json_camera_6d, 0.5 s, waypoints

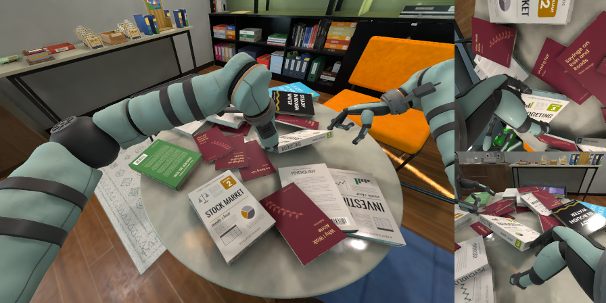R 323 -46 450, -44 87 24, -55 -46 70, 40, tips 13 3 104, 10 74 106, 5 37 63. L 113 -45 439, 31 -13 94, -42 -91 1, 41, tips 13 -3 104, 16 -78 106, 5 -36 62. Base. Head 10 23. Camera 1146, -7 -69 -72
{"right": {"position": [0.323, -0.046, 0.450], "rotation": [-0.715, -0.175, -0.677, -0.546, -0.464, 0.697], "gripper": 0.040, "thumb": [0.013, 0.003, 0.104], "index": [0.010, 0.074, 0.106], "middle": [0.005, 0.037, 0.063]}, "left": {"position": [0.113, -0.045, 0.439], "rotation": [-0.851, 0.404, 0.336, -0.425, -0.905, 0.013], "gripper": 0.041, "thumb": [0.013, -0.003, 0.104], "index": [0.016, -0.078, 0.106], "middle": [0.005, -0.036, 0.062]}, "base": [0.000, 0.000, 0.000], "head": [0.170, 0.405]}

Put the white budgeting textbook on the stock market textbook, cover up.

{"right": {"position": [0.316, -0.102, 0.379], "rotation": [-0.704, -0.174, -0.688, -0.559, -0.461, 0.689], "gripper": 0.042, "thumb": [0.013, 0.003, 0.104], "index": [0.017, 0.079, 0.105], "middle": [0.005, 0.037, 0.063]}, "left": {"position": [0.112, -0.102, 0.370], "rotation": [-0.844, 0.414, 0.342, -0.437, -0.899, 0.010], "gripper": 0.041, "thumb": [0.013, -0.003, 0.104], "index": [0.009, -0.076, 0.105], "middle": [0.005, -0.036, 0.063]}, "base": [0.000, 0.000, -0.001], "head": [0.168, 0.405]}
